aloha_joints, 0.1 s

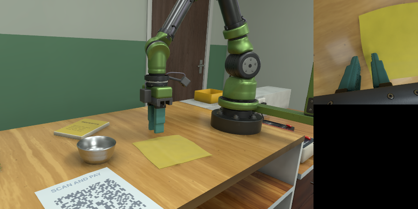R joints 27 19 12 130 -12 38 -11, 302 -76 36, 1 4 -100, 20 98 4, 24. Camera 731 423 264, -63 -74 -24, -76 65 3
[0.467, 0.324, 0.211, 2.263, -0.218, 0.656, -0.195, 0.25]

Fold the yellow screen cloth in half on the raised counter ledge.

[0.503, 0.370, 0.245, 2.270, -0.235, 0.596, -0.154, 0.25]
